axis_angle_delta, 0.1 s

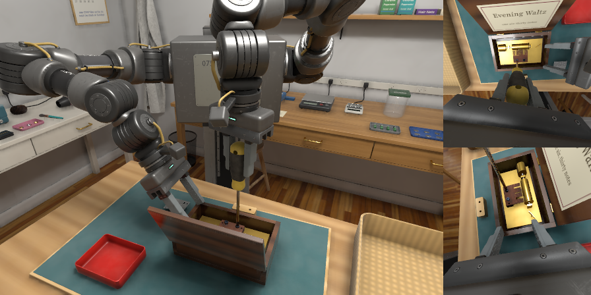R 525 -85 82, 21 54 -82, 93 -36 0, 59. L 550 19 209, 0 0 -100, -62 -79 0, 33. Camera 1002 -7 488, -88 -2 -47, -1 100 -1

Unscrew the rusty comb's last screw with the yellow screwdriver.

right position: 0.0 0.0 -0.4; rotation: -0.84 0.51 0.15 0.4; gripper: 6.0
left position: 0.1 0.0 -0.3; rotation: 0.04 -0.10 -0.99 0.1; gripper: 0.0
